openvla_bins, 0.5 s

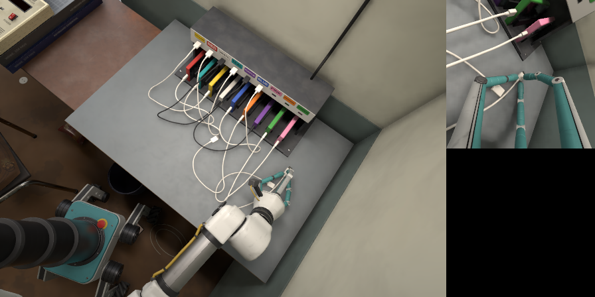R 196 85 861, 46 -43 77, 89 19 -42, 13, tips 0 -13 199, 12 7 199, -11 7 199. Base. Camera 841, 8 -31 -95

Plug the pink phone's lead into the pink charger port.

126 127 127 128 129 130 22 128 127 129 128 128 128 128 128 128 128 128 128
